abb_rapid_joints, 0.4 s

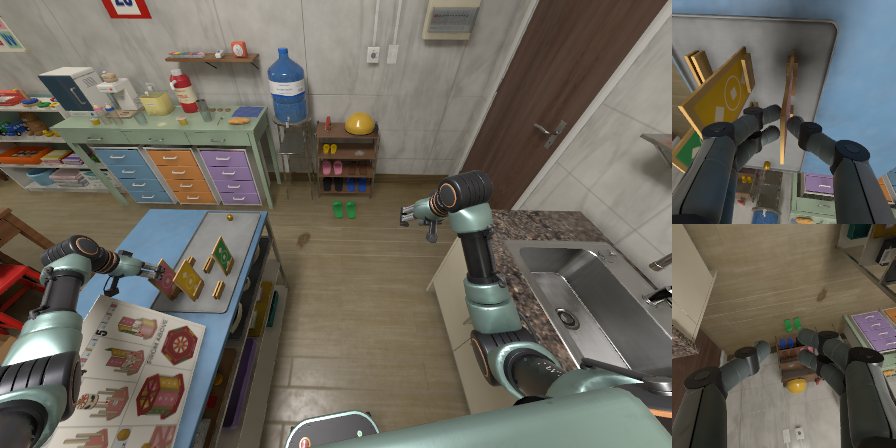R joints 20 20 117 20 -106 -66, 562 -305 319, 50 0 -87, 23 97 13, 26, tips 0 -22 146, 12 21 146, -12 21 147. L joints 34 35 51 43 -76 -124, 611 511 144, 32 -15 -94, 20 98 -9, 5, tips 0 12 146, 12 -10 147, -12 -11 147. Torso joints 842. Base. Camera 133 -11 803, 68 -10 -73, -15 -99 0
T_ROB_R: MoveAbsJ [20.4,19.5,116.7,20.2,-105.6,-65.8], vmax, fine, tool0;
T_ROB_R: g_MoveTo 26.3;
T_ROB_R: Set_thumb [0.0,-22.2,145.7];
T_ROB_R: Set_index [11.5,21.3,146.4];
T_ROB_R: Set_middle [-11.5,21.1,146.6];
T_ROB_L: MoveAbsJ [34.4,34.5,50.7,43.1,-76.2,-123.7], vmax, fine, tool0;
T_ROB_L: g_MoveTo 5.0;
T_ROB_L: Set_thumb [0.0,11.5,145.5];
T_ROB_L: Set_index [11.5,-9.9,147.1];
T_ROB_L: Set_middle [-11.5,-11.1,146.6];
Set_torso [841.7];
Set_base [0.0,0.0,0.0];

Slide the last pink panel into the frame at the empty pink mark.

T_ROB_R: MoveAbsJ [20.5,19.5,116.7,20.1,-105.6,-65.8], vmax, fine, tool0;
T_ROB_R: g_MoveTo 26.4;
T_ROB_R: Set_thumb [0.0,-22.3,145.7];
T_ROB_R: Set_index [11.5,21.4,146.3];
T_ROB_R: Set_middle [-11.5,21.2,146.6];
T_ROB_L: MoveAbsJ [34.5,34.5,50.5,43.0,-76.2,-123.7], vmax, fine, tool0;
T_ROB_L: g_MoveTo 0.0;
T_ROB_L: Set_thumb [0.0,-8.2,135.9];
T_ROB_L: Set_index [11.5,7.6,139.9];
T_ROB_L: Set_middle [-11.5,4.8,140.3];
Set_base [0.1,-0.1,0.0];
